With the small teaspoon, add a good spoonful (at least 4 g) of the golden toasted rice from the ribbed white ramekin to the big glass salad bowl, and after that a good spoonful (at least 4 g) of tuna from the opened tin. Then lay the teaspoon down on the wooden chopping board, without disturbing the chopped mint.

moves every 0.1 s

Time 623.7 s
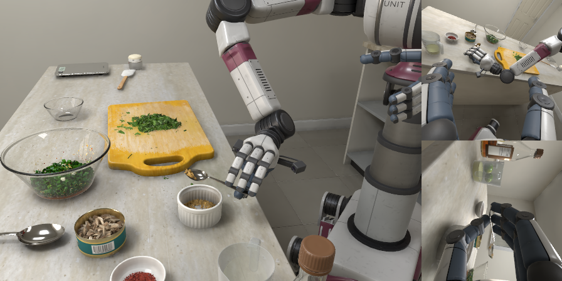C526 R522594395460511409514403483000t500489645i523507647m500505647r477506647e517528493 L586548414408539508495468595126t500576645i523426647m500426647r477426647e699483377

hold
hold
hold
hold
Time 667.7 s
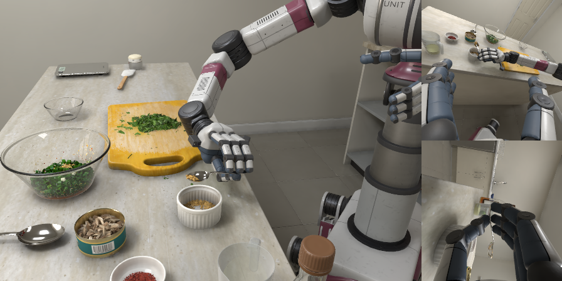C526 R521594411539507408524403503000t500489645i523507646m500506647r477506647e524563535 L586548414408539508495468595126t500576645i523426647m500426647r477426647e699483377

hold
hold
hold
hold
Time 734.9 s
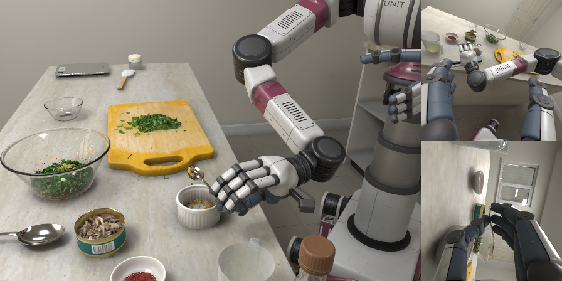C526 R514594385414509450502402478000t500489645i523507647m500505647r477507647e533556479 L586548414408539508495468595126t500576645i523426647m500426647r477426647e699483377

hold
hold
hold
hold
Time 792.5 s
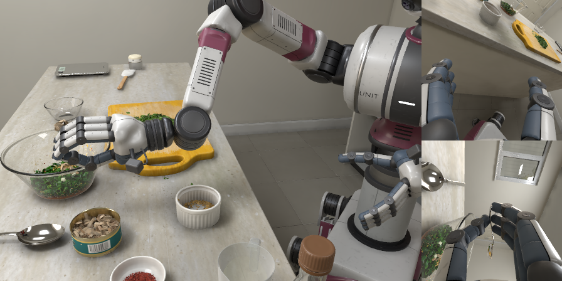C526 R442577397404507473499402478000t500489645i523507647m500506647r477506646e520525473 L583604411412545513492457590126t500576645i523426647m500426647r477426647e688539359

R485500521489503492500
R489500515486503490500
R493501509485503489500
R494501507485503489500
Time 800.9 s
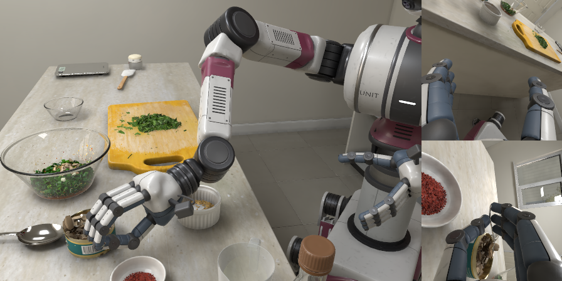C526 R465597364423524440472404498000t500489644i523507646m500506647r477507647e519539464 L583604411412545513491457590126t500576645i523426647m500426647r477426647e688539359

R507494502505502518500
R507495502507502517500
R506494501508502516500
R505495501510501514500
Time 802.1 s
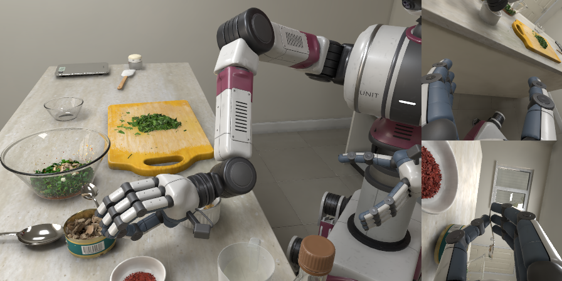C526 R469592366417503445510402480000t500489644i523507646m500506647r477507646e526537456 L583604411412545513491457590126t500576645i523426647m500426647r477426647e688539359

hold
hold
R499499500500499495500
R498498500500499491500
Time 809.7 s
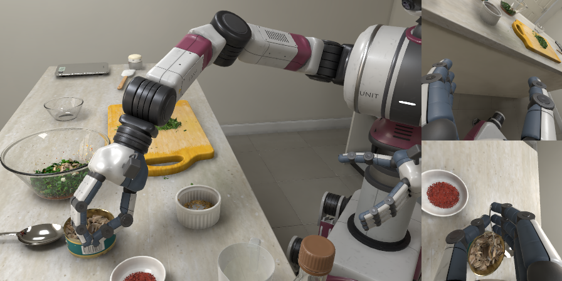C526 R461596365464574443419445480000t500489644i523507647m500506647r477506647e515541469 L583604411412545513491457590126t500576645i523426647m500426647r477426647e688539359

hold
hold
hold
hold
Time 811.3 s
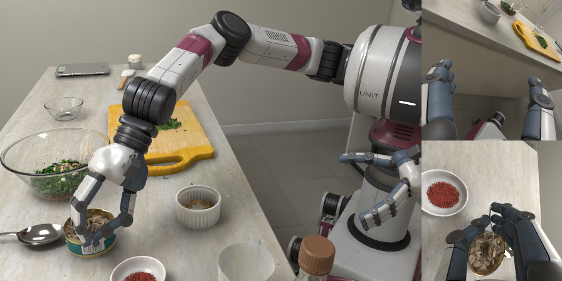C526 R461596365464574443419445480000t500489644i523507647m500506647r477506647e515541469 L583604411412545513491457590126t500576645i523426647m500426647r477426647e688539359

hold
hold
hold
hold
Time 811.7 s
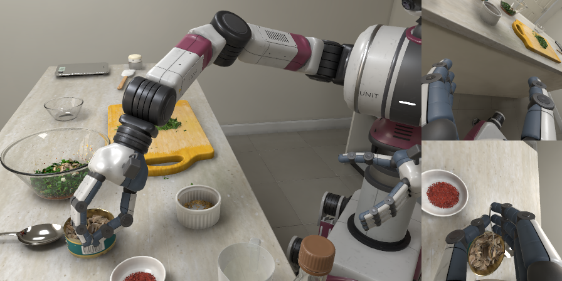C526 R461596365464574443419445480000t500489644i523507647m500506647r477506647e515541469 L583604411412545513491457590126t500576645i523426647m500426647r477426647e688539359

hold
hold
hold
hold
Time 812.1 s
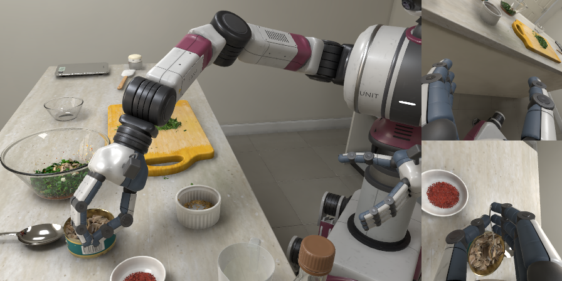C526 R461596365464574443419445480000t500489644i523507647m500506647r477506647e515541469 L583604411412545513491457590126t500576645i523426647m500426647r477426647e688539359

hold
hold
hold
hold
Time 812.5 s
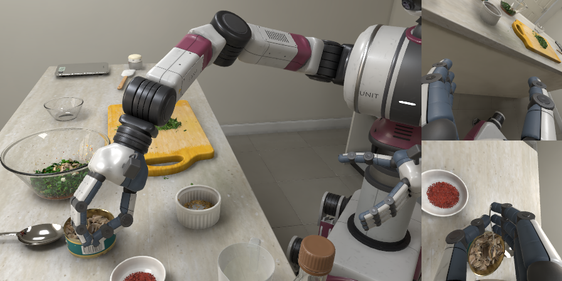C526 R461596365464574443419445480000t500489644i523507647m500506647r477506647e515541469 L583604411412545513491457590126t500576645i523426647m500426647r477426647e688539359

hold
hold
hold
hold
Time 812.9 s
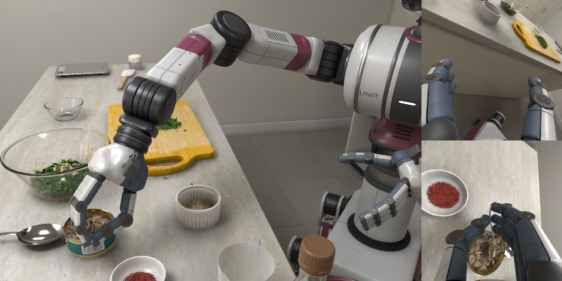C526 R461596365464574443419445480000t500489644i523507647m500506647r477506647e515541469 L583604411412545513491457590126t500576645i523426647m500426647r477426647e688539359

hold
hold
hold
Rr500495497
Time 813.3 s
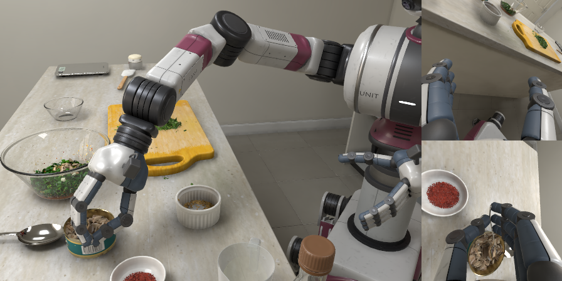C526 R461596365464574443419445480000t500489644i523507647m500506647r477506647e515541469 L583604411412545513491457590126t500576645i523426647m500426647r477426647e688539359

hold
hold
hold
hold
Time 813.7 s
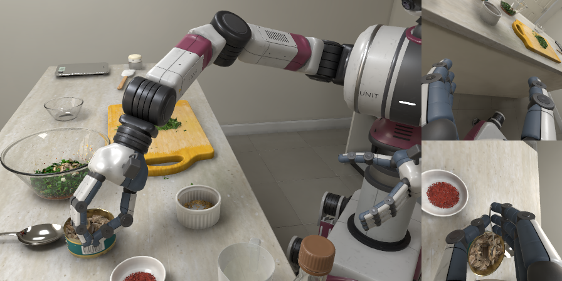C526 R461597365464574443419445480000t500489644i523507647m500506647r477506646e515541469 L583604411412545513491457590126t500576645i523426647m500426647r477426647e688539359

hold
hold
R499501500499502503500
R498502500498504507500
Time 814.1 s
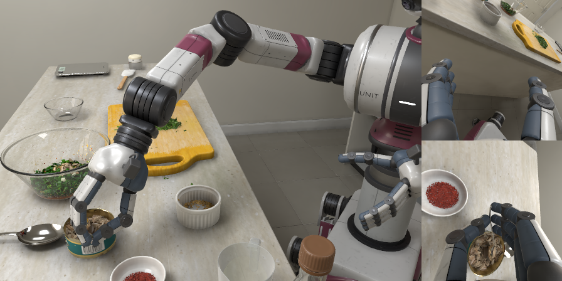C526 R460597365463573442420444481000t500489644i523507647m500506647r477506646e515541469 L583604411412545513491457590126t500576645i523426647m500426647r477426647e688539359

R498503499497506511500
R498503499496507513500
R498503500495506512500
R499502501496505510500e517483486
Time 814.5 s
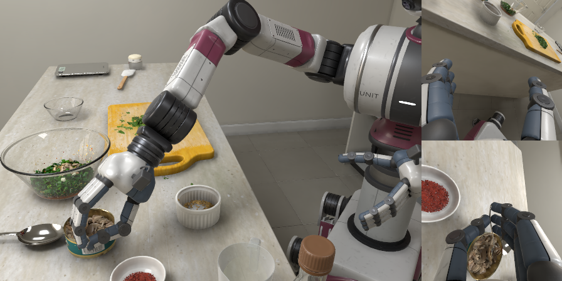C526 R459598364448563443428432490000t500489644i523507647m500506647r477506646e520533466 L583604411412545513492457590126t500576645i523426647m500426647r477426647e688539359

Rr500496499
R500500500499502502500
hold
hold
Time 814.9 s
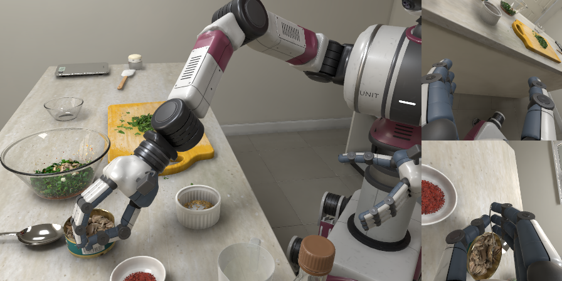C526 R459598365442558443433426495000t500489644i523507647m500506647r477506647e523531463 L583604411412545513491457590126t500576645i523426647m500426647r477426647e688539359

hold
hold
hold
hold
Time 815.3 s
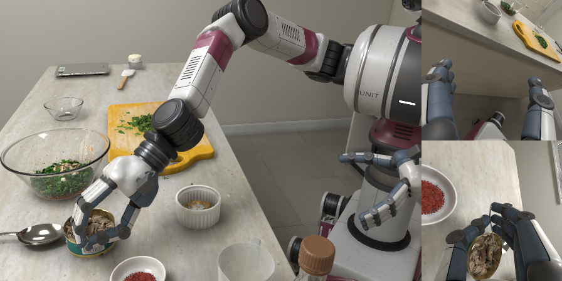C526 R459598365441558443433426495000t500489644i523507647m500506647r477506647e523531463 L583604411412545513492457590126t500576645i523426647m500426647r477426647e688539359

hold
hold
hold
hold
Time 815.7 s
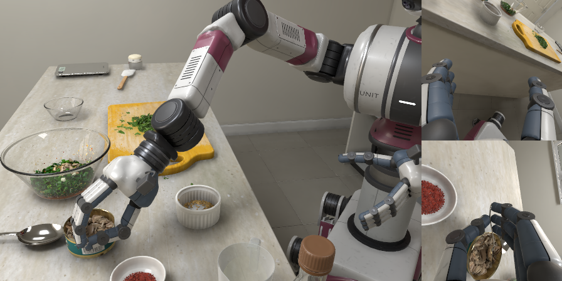C526 R459598365441558443432426495000t500489644i523507647m500506647r477506647e523531463 L583604411412545513492457590126t500576645i523426647m500426647r477426647e688539359

hold
hold
hold
hold
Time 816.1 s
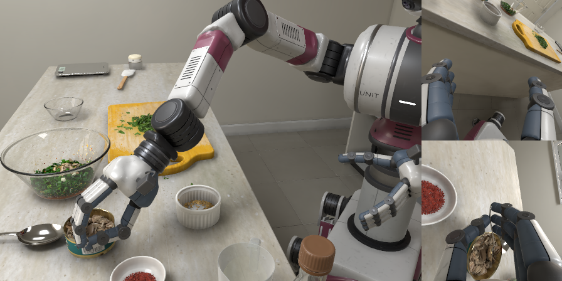C526 R459598365441558443432426495000t500489644i523507647m500506647r477506647e523531463 L583604411412545513492457590126t500576645i523426647m500426647r477426647e688539359

hold
hold
hold
hold
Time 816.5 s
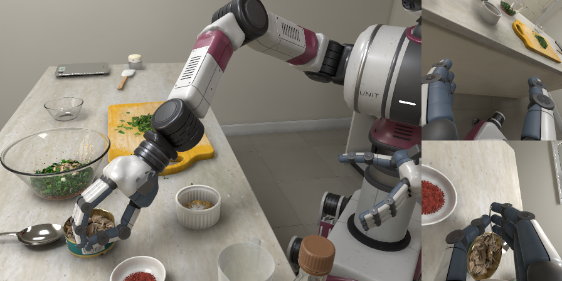C526 R459598365441558443432426495000t500489644i523507647m500506647r477506647e523531463 L583604411412545513492457590126t500576645i523426647m500426647r477426647e688539359

hold
hold
hold
hold
hold
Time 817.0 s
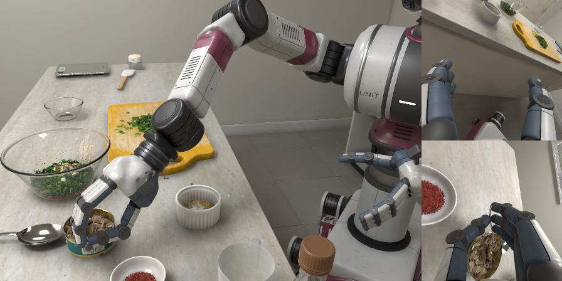C526 R459598365441558443432426495000t500489644i523507647m500506647r477506647e523531463 L583604411412545513492457590126t500576645i523426647m500426647r477426647e688539359

hold
hold
hold
hold
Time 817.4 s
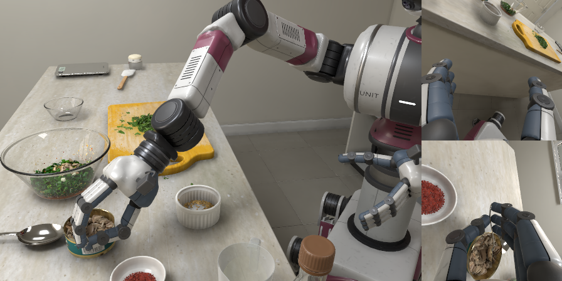C526 R459598365441558443432426495000t500489644i523507647m500506647r477506647e523531463 L583604411412545513492457590126t500576645i523426647m500426647r477426647e688539359

hold
hold
hold
hold
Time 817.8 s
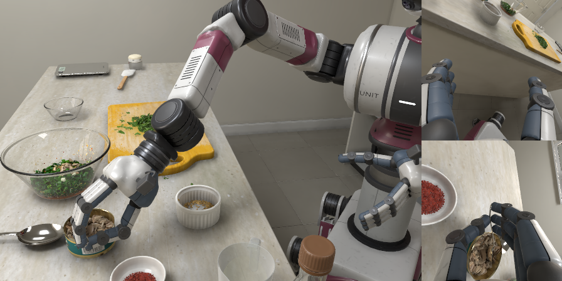C526 R459598365441558443432426495000t500489644i523507647m500506647r477506647e523531463 L583604411412545513492457590126t500576645i523426647m500426647r477426647e688539359

hold
hold
hold
hold
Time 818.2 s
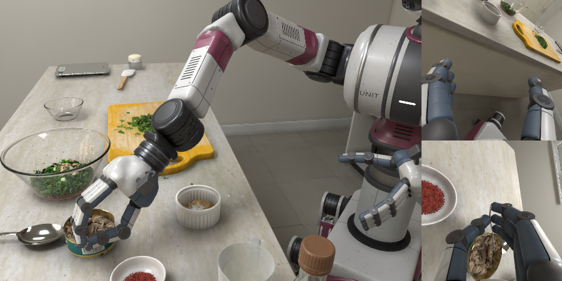C526 R459598365441558443432426495000t500489644i523507647m500506647r477506647e523531463 L583604411412545513492457590126t500576645i523426647m500426647r477426647e688539359

hold
hold
hold
hold
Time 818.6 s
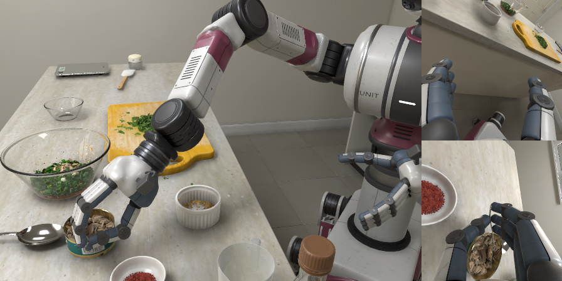C526 R459598365441558443432426495000t500489644i523507647m500506647r477506647e523531463 L583604411412545513492457590126t500576645i523426647m500426647r477426647e688539359

hold
hold
hold
hold
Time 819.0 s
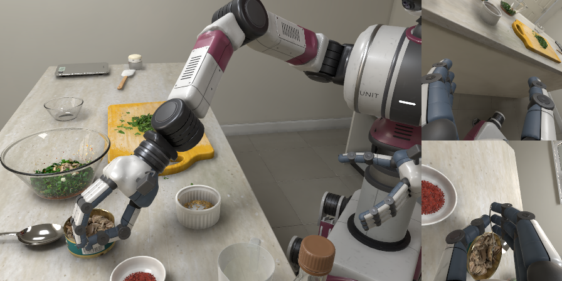C526 R459598365441558443432426495000t500489644i523507647m500506647r477506647e523531463 L583604411412545513492457590126t500576645i523426647m500426647r477426647e688539359

hold
hold
hold
hold
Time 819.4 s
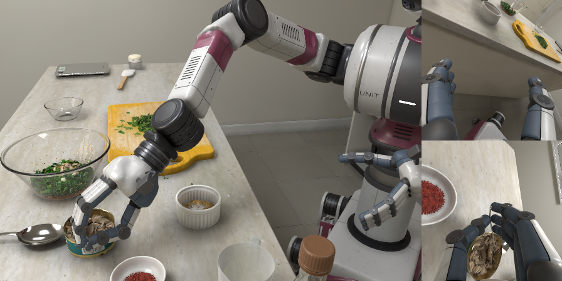C526 R459598365441558443432426495000t500489644i523507647m500506647r477506647e523531463 L583604411412545513492457590126t500576645i523426647m500426647r477426647e688539359

hold
hold
hold
hold
hold
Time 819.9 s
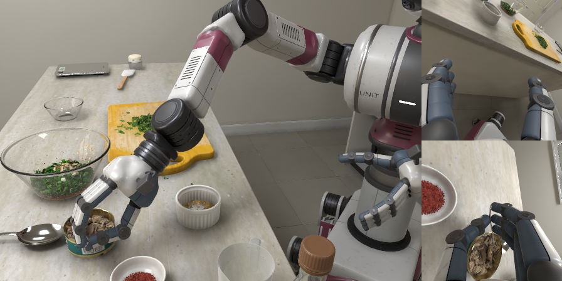C526 R459598365441558443432426495000t500489644i523507647m500506647r477506647e523531463 L583604411412545513492457590126t500576645i523426647m500426647r477426647e688539359

R499501500499501503500
R498502500498503507500
R498503499497506512500
R499503498496507515500
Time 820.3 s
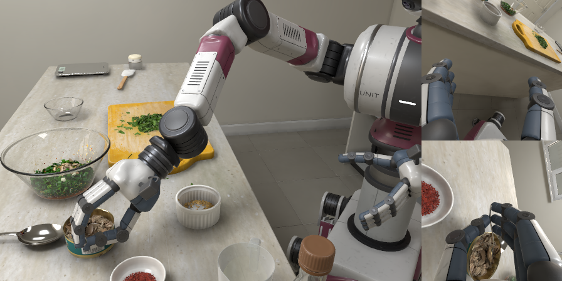C526 R458598365434551445440420499000t500489644i523507647m500506647r477506646e524532462 L583604411412545513491457590126t500576645i523426647m500426647r477426647e688539359

R500502497497507516500
R500500497498507517500
R502499497499506518500
R502498497501505518500
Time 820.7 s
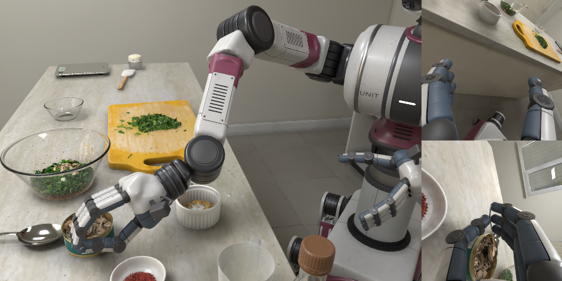C526 R458598364419531451461408507000t500489644i523507647m500506647r477506647e526537456 L583604411412545513491457590126t500576645i523426647m500426647r477426647e688539359

R503497497504505517500
R504497497506504516500
R506496497508503515500
R506495498511502515500
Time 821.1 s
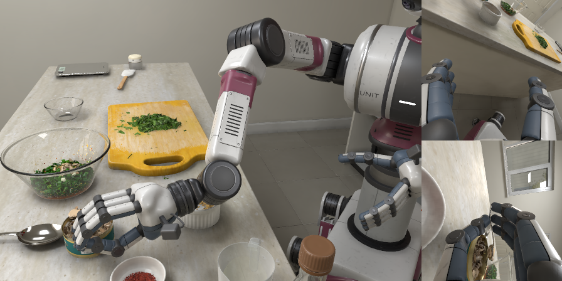C526 R460596362411514457484401501000t500489644i523507647m500506647r477506647e532541448 L583604411412545513491457590126t500576645i523426647m500426647r477426647e688539359

R507493498513501514500
R507492499513501512500
R506492500511500509500
R504494500508500507500
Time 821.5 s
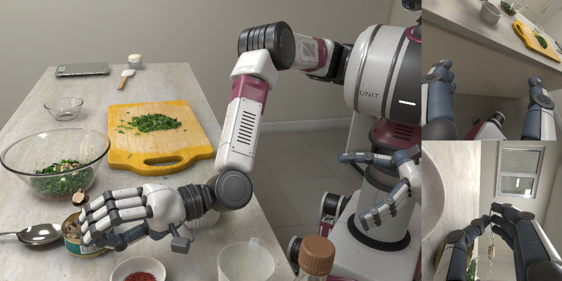C526 R462593362409506459501401484000t500489644i523507647m500506647r477506647e536540445 L583604411412545513492457590126t500576645i523426647m500426647r477426647e688539359

R502497500505500504500
hold
hold
hold
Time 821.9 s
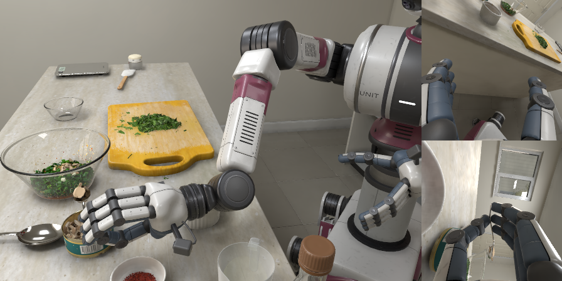C526 R463592362409504459505402479000t500489644i523507647m500506647r477506647e537540444 L583604411412545513491457590126t500576645i523426647m500426647r477426647e688539359

hold
R500500500
R499497501
R498491503
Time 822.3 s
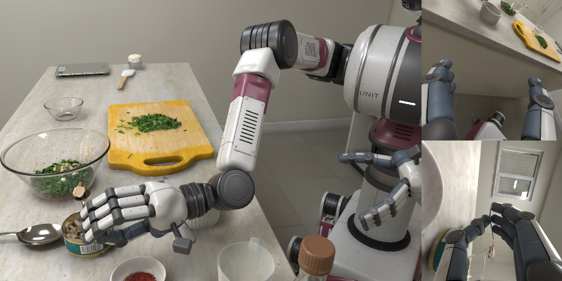C526 R463592362409504459505402479000t500489644i523507647m500506647r477506647e537540444 L583604411412545513491457590126t500576645i523426647m500426647r477426647e688539359

R496485506
R495479509500501501500
R493476511
R490475514500501500500
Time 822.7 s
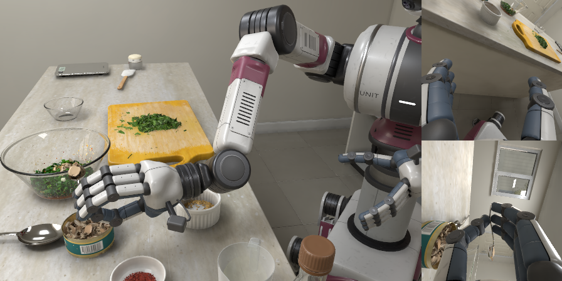C526 R461584365408503460505402479000t500489644i523507647m500506647r477506647e537533447 L583604411412545513492457590126t500576645i523426647m500426647r477426647e688539359

R487478518500502500500
R485482523500502501500
R483488526500502501500
R480493529500502501500
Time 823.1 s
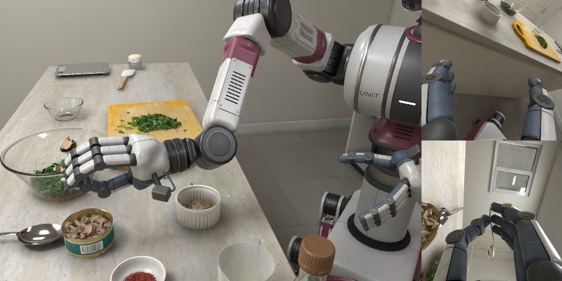C526 R453576376407503463506402479000t500489644i523507647m500506647r477506647e534526454 L583604411412545513492457590126t500576645i523426647m500426647r477426647e688539359

R479496531501502501500
R479499532501502501500e485495520
R478500532500503501500e487496519
R478501532500503501500e488497518
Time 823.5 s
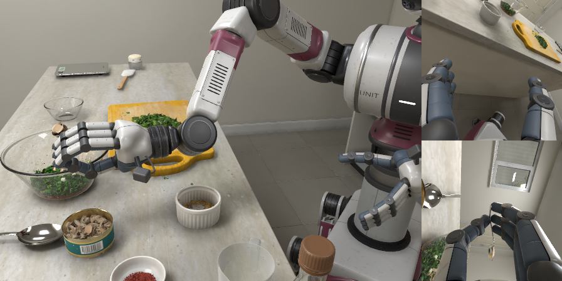C526 R444575390406502466506403478000t500489644i523507647m500506647r477506647e528523462 L583604411412545513492457590126t500576645i523426647m500426647r477426647e688539359

R479500531499503501500
R479500531497503499500
R481501527493503496500
R485501521488503493500
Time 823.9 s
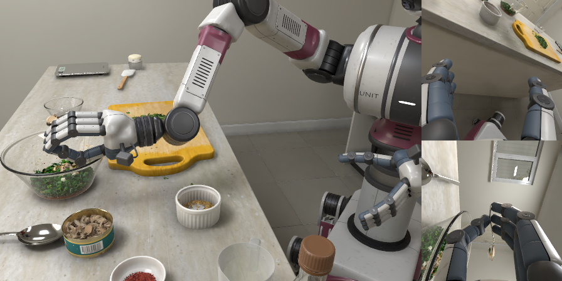C526 R437576401405502469504402483000t500489644i523507647m500506647r477506647e523522470 L583604411412545513492457590126t500576645i523426647m500426647r477426647e688539359

R490502514485503490500
R493503510484503489500
R495503507484503489500
R495502506484503490500
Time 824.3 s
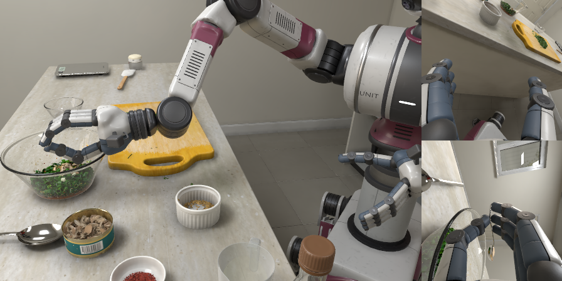C526 R433577406405511472486401509000t500489644i523507647m500506647r477506647e519522477 L583604411412545513492457590126t500576645i523426647m500426647r477426647e688539359

R495502505484503490500
R495501506484503490500
R494501506484503490500
R494500507484503490500
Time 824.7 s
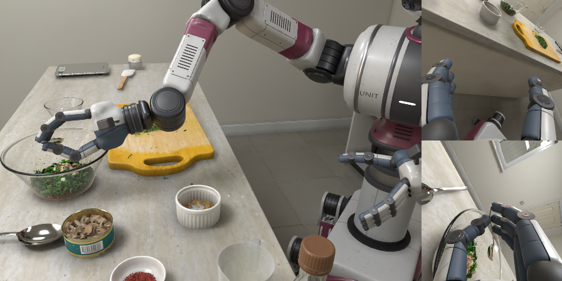C526 R431578408405517473475408530000t500489644i523507647m500506647r477506647e516523483 L583604411412545513492457590126t500576645i523426647m500426647r477426647e688539359

R494500508484504491500
R494500508484505491500
R493500508485506491500
R492499509485506491500
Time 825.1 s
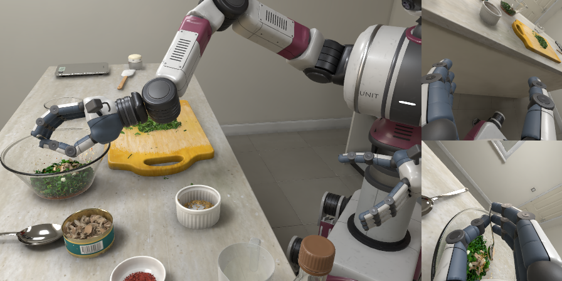C526 R428578412406525475465423554000t500489644i523507647m500506647r477506647e514525488 L583604411412545513492457590126t500576645i523426647m500426647r477426647e688539359

R492498510484506491500
R492498510484506491500
R492498509484506492500
R492498510484507492500
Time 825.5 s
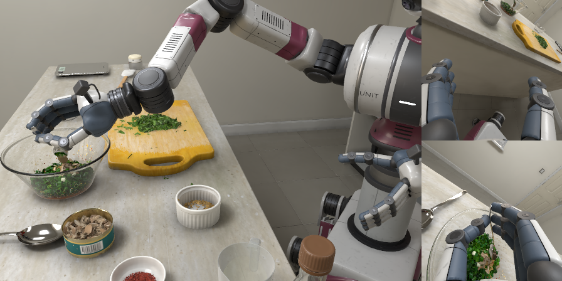C526 R424577416408531477463443573000t500489644i523507647m500506647r477506647e512526493 L583604411412545513492457590126t500576645i523426647m500426647r477426647e688539359

R492498510484507491500
R492498510484506491500
R492498510484506492500
R492498510485506492500
